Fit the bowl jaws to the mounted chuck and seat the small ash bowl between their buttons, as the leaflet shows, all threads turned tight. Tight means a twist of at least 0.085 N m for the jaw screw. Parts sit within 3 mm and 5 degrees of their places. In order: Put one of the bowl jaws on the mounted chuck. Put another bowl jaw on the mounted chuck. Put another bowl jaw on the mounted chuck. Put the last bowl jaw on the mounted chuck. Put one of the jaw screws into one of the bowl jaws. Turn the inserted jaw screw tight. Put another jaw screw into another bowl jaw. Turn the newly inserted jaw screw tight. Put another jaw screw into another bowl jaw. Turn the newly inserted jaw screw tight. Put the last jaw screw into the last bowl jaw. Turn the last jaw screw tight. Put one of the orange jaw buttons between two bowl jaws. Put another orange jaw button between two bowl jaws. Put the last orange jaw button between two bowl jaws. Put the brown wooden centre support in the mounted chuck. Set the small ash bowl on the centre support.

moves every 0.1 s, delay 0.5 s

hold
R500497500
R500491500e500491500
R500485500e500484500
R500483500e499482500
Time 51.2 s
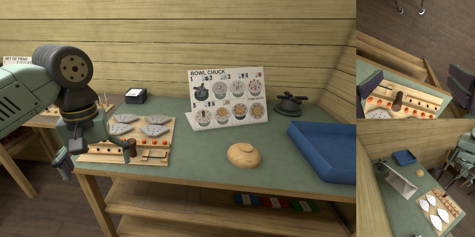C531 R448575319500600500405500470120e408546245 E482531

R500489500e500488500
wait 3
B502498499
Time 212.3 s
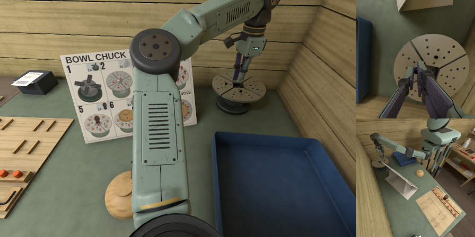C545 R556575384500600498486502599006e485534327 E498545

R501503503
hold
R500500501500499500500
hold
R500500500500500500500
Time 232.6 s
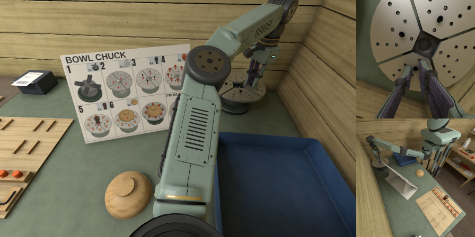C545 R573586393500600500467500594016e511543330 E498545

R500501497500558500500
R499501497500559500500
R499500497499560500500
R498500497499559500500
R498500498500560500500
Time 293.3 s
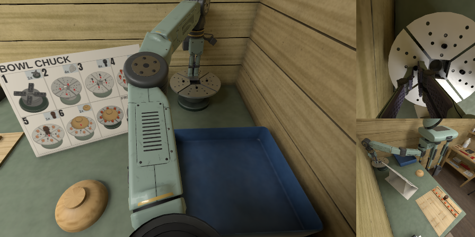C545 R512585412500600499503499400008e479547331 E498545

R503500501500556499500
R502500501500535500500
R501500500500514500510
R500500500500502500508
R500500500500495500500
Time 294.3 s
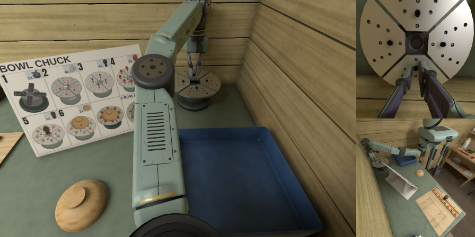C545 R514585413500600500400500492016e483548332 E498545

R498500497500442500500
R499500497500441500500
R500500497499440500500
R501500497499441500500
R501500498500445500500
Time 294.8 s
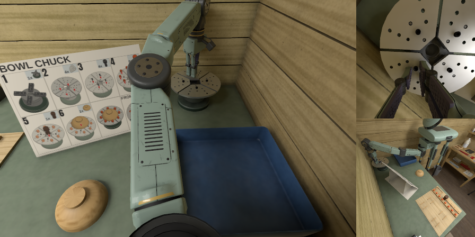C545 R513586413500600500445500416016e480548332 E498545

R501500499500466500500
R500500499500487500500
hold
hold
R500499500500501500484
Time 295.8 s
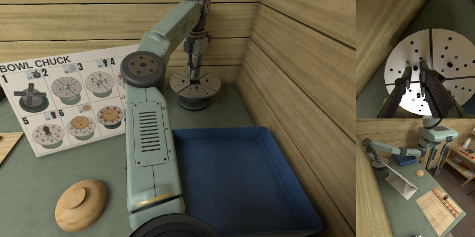C545 R513586411500600500566500425016e477546330 E498545

R501500503500560500500
R501500503500559500500
R502500503500558500500
R502500502500559500500
R503500501500559499500
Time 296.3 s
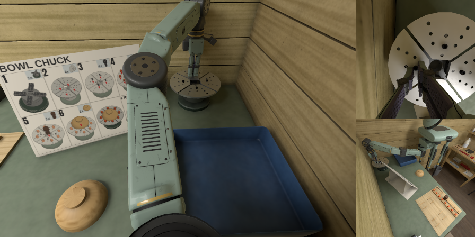C545 R512585412500600500504500400008e478547331 E498545

R503500501500555499500
R502500500500535500500
R501500500501513500510
R500500500500502500508
R500500500500495500500
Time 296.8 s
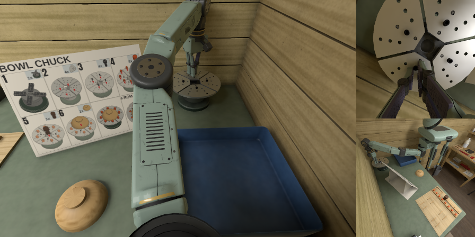C545 R513585413500600500412500452008e482548332 E498545

R499501500500474500500
R497500499500453500500
R497500498500443500500
R498500498500441500500
R498500498500441500500
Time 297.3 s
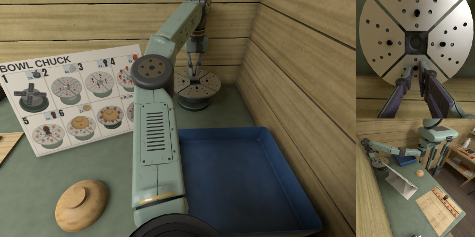C545 R514585413500600500400500492016e482549332 E498545

R498500497500440500500
R499500497500441500500
R500500497500441500500e496494497
R501500497500441500500
R501500497500446499500
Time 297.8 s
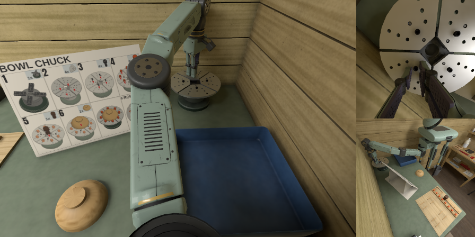C545 R513586413500600500445500416016e480548332 E498545

R501500498500466499500
R500500500500488500500
hold
hold
R500500500500501500484
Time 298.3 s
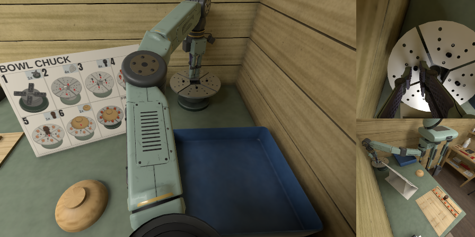C545 R512586411500600500550500414016e478546330 E498545

R500500500500505500500
R499500501500525500500
R499500502500546500500
R499500503500556500500
R500500503500558500500
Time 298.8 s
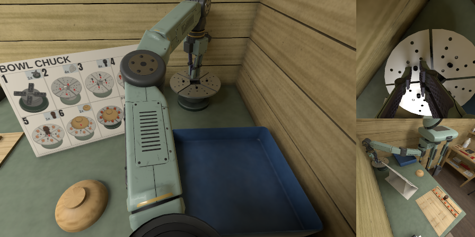C545 R513586411500600500566500425016e477545330 E498545

R500500503500560500500
R501500503500559500500
R502500503500559500500
R502500502500558500500
R503500502500559500500
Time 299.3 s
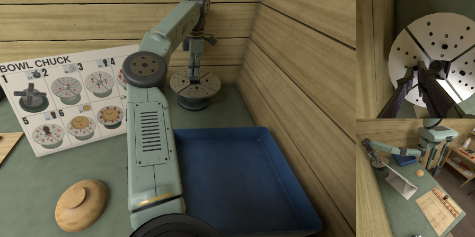C545 R512586412500600500503500400008e478546331 E498545

R503500501500555500500
R502500501500536500500
R501500500500513499510
R500500500500499500508
hold
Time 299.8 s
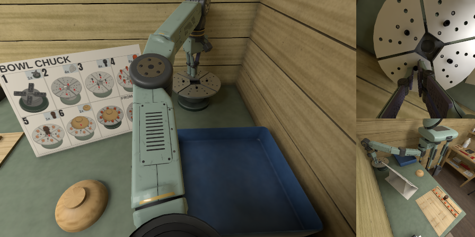C545 R513586413500600500413500451008e481548332 E498545

hold
hold
hold
R500500500500500500484
R500500501501501500500
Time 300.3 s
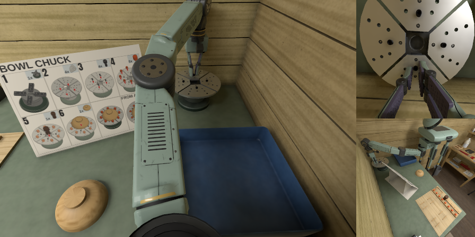C545 R514586413500600499401500490016e483548332 E498545

R500500501501504499500
R500500500500506499500
R500500500500505500500
hold
hold
R500500501500500500510
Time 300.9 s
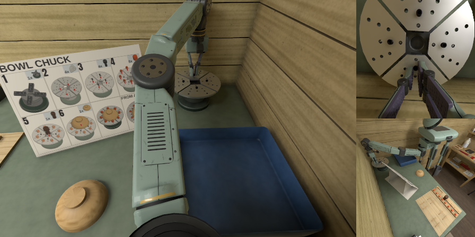C545 R514586413500600500400500491009e483548332 E498545

R500500501500500500509
hold
hold
R500499499
R500493499
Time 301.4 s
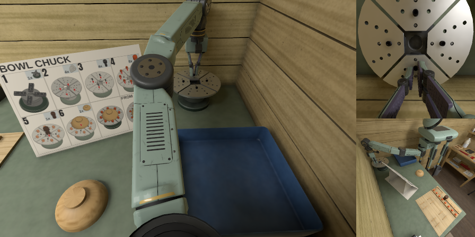C545 R514586413500600500400500496008e482548332 E498545

R500486499
R497481493500499500500
R491479484500497500514
R479477473500494500500
R468476465500491500500
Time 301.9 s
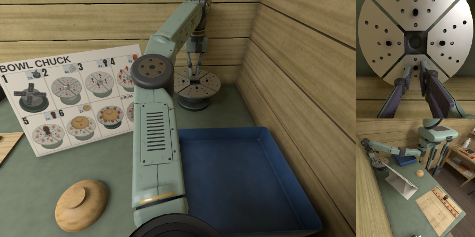C545 R514585413500600500400500496017e482548332 E498545

R460478461499489500500
R455481458499487499500
R452486458499486499500
R450489458499485500500
R450491459498485500500
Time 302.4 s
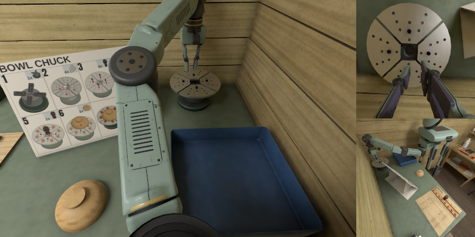C545 R508574405500600501401500490026e474543328 E498545

R450492460498485500500
R449494461499485499500
R447495460499484500500
R448497460499484500500
R448498461499485500500
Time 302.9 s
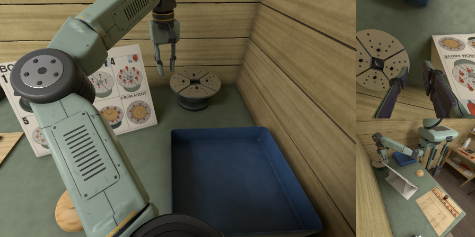C545 R483566383500600501406500465031e444537310 E498545

R447499461499485499500
R447500461499484499500e481501452
R447501461499484500500
R447502462499485501500
R447504462499485500500
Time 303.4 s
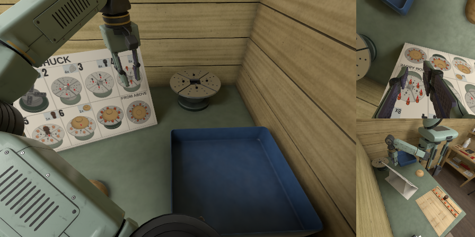C545 R456563361500600501420500440031e425536286 E498545

R448504462499484500500
R448505462499484500500
R448506463499485500500e502497461
R448508464500485500500e506491462
R448509463500484501500
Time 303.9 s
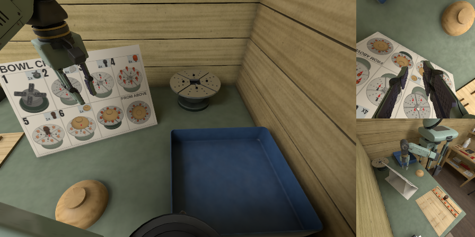C545 R427564341500600501440500420031e414538260 E498545

R449511463500485501500
R448514464499485501500
R449515465499485500500
R450517465500485500500
R451521466500486501500
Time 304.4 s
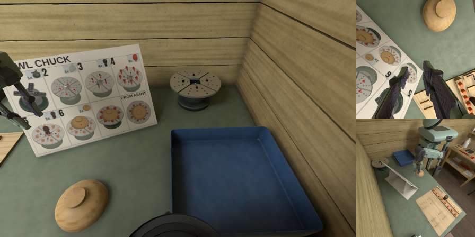C545 R399567320501600501466501406031e413539239 E498545

R452525467500486501500
R457530471499487501500
R461534473499488501500
R471535481500492501500
R482532488500495501500
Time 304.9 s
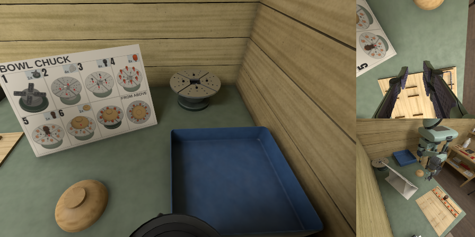C545 R371575300501600500494500400031e413544227 E498545

R491526495500497501500
R496519498
R499510500
hold
hold
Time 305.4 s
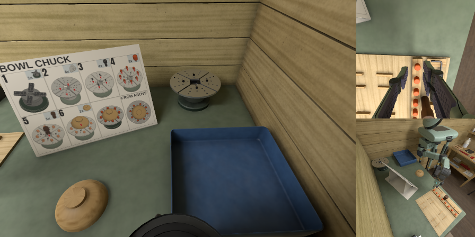C545 R352592286501600500514500401031e412553223 E498545

R500500500
hold
R499504500
R499508500500500500493
R500510500
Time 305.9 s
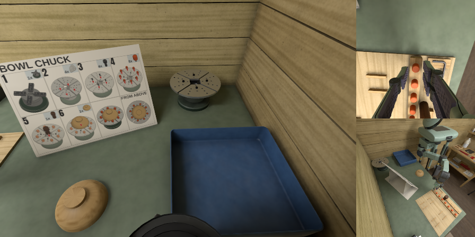C545 R350599285500600500516500401031e411557221 E498545

R500508500
R500506500
R500503500500500500484
hold
hold
hold
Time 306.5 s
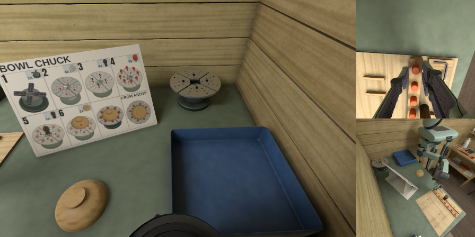C545 R350602285500600500516500401025e411558221 E498545

hold
hold
R500498500
R500489500
R500477500
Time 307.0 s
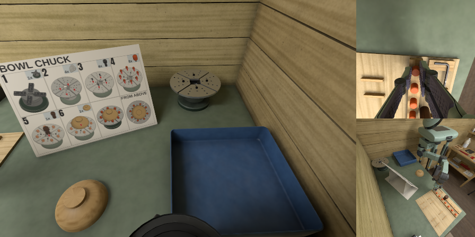C545 R350604285500600500516500401016e411559221 E498545

R505467501
R512462503
R525461509
R538462517
R548468523
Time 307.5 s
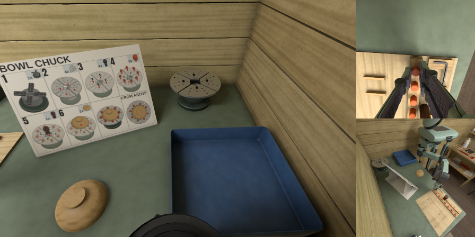C545 R350600285500600500516500401016e411558221 E498545

R553475526
R555481529501500499500
R555485530e504486505
R556488532
R556490533e498494516
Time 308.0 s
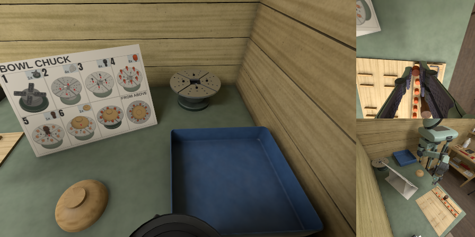C545 R362580291499600500516500401016e413548221 E498545

R555493534501500499500e496498520
R555495535e495499525
R555496536501500499500e496496529
R555497537e495498534
R554497536501500499500e496500539
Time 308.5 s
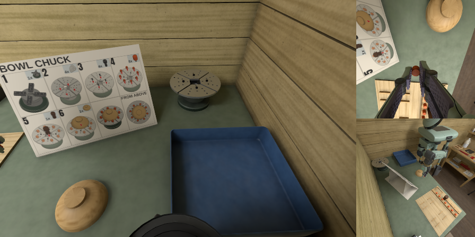C545 R392571307499600501516501401016e416540223 E498545

R553498537e498501543
R553500538501500499500e501500547
R553501538e505496546
R553501539501500499500e508498549
R552501540e512497550
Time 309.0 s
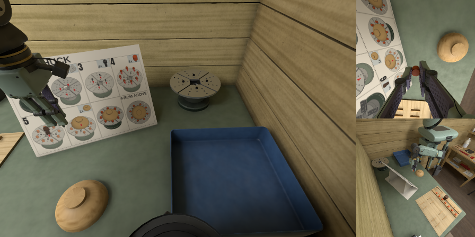C545 R421569326499600502516502401016e414538238 E498545

R550502540
R549502540502500500500
R549503541
R550504542
R548505542
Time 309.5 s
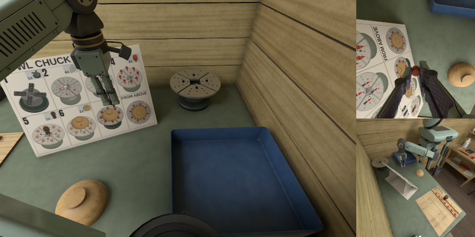C545 R450568346500600502516502401016e416537263 E498545

R548505543
R547505544502500499500
R547506545
R544507545502500500500
R545508547
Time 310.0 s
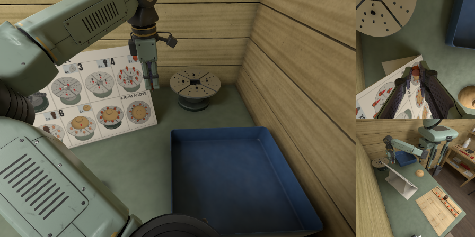C545 R477570368500600503516503401016e428533290 E498545

R542509548
R538510547
R530510541
R522509534503500500500
R512507526
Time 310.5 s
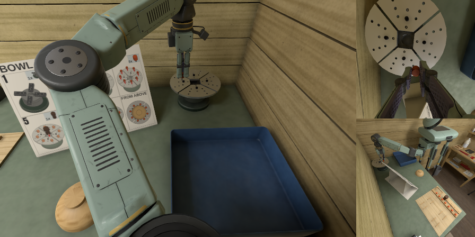C545 R502573392501600504516504401016e451535314 E498545

R505506518
R500504510
R499502506
hold
hold
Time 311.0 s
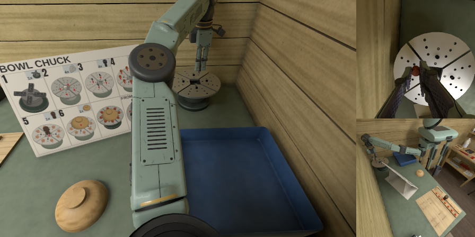C545 R520578413501600505516505401016e482542330 E498545

hold
hold
hold
R500501500
R500503500
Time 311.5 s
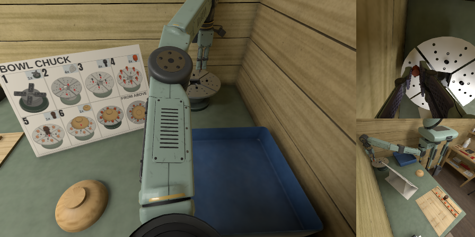C545 R521579417501600506516506401016e491544331 E498545

R500505500
R500506500499500500500
R500506500
R500507500
R500506500
R500506500
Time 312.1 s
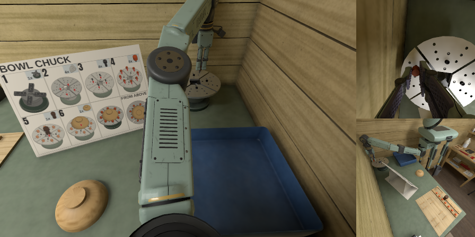C545 R520580417501600506516506402016e490544332 E498545

R500506501
R500504501
R500503500
hold
hold
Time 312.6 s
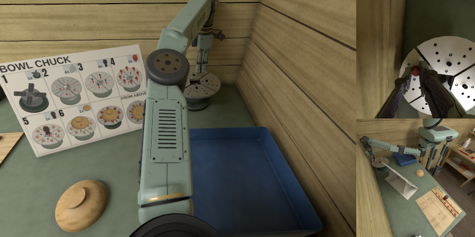C545 R521583417501600505516505401016e490545332 E498545

R500501500
hold
hold
hold
R500500500
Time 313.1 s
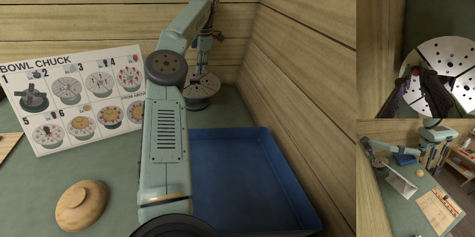C545 R521584417501600506516505401016e489546332 E498545

hold
hold
hold
R500500500500500500510
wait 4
R500496500
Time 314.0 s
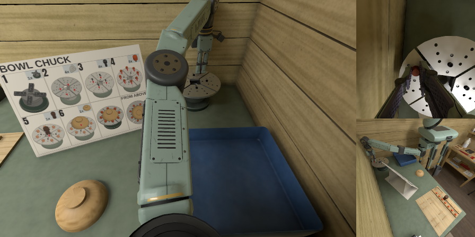C545 R521584417501600505516505401016e489546332 E498545

R500490500
R496482496
R490477489500500500505
R478476479
R465478467
R456482459499499500500
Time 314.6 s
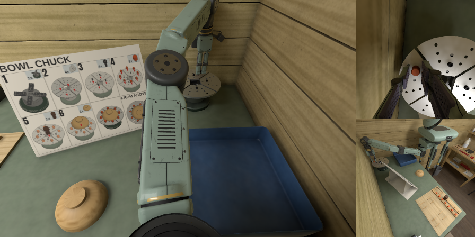C545 R521583417501600505516505401026e490546332 E498545

R452486456
R450490455499499500500
R448494455499498500500
R447496455498498499500
R449497456
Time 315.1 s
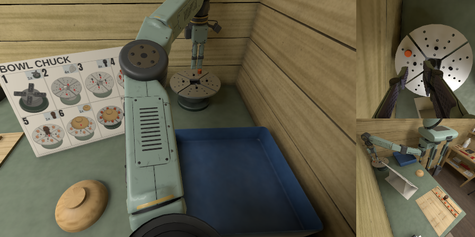C545 R512572408501600506516506401031e475538327 E498545

R447498456498499500500
R447499457498499500500
R446500458498499500500
R446502458498499500500
R447502459498499500500
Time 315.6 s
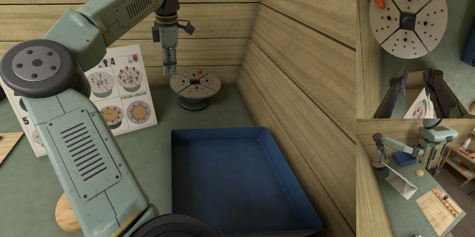C545 R485567385500600506519506402031e442533306 E498545

R446503459498498500500
R445504459
R446505460499499500500
R446505461499499500500
R444506461
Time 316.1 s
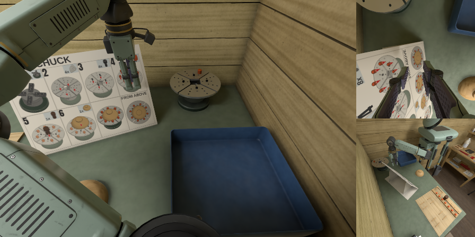C545 R457567361500600505521504402031e422534280 E498545

R445507462499499500500e495509461
R445508462498498500500e502497459
R444508461e504496462
R444508462499498501500e502504469
R444510464e500511475
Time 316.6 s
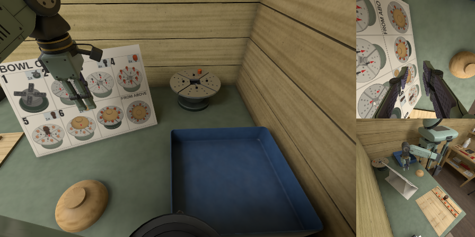C545 R428569339500600503523503403031e413541254 E498545

R444512465e502503480
R445512466499499500500e505497483
R443513465499498501500e502501488
R443515466e499507493
R444517468499499501500
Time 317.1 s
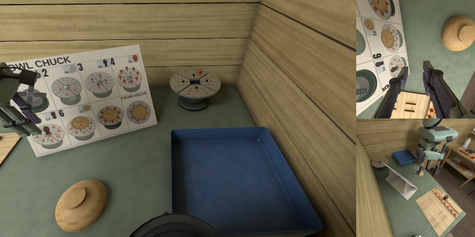C545 R398573319501600502526502403031e412543234 E498545

R446520470499498501500
R446524472
R453526477
R462527483500499501500
R475525490
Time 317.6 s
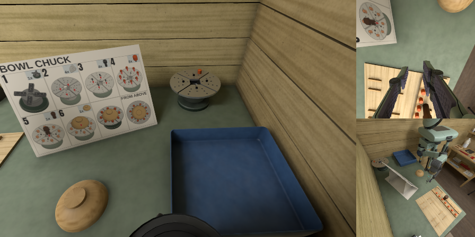C545 R367580300501600501528501404031e413546226 E498545

R486522497
R494514501
hold
hold
hold
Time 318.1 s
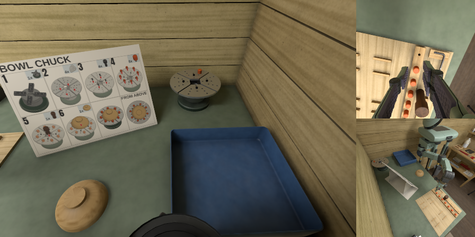C545 R342592285501600500530500405031e410553231 E498545

R500501500
R501505500
R502509499499499501494
R501510499
R501509500500500500500
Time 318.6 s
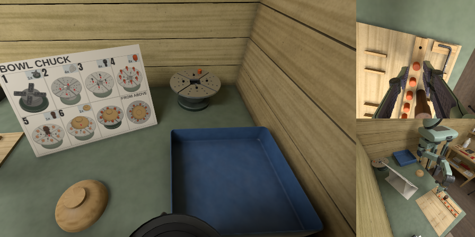C545 R338599285500600500530500405031e409556232 E498545

R500507500
R500504500500500500483
hold
hold
hold
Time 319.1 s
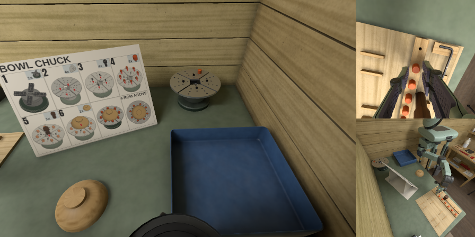C545 R338602284499600499531500405025e409557230 E498545

hold
hold
R500498500
R500488500
R502477501
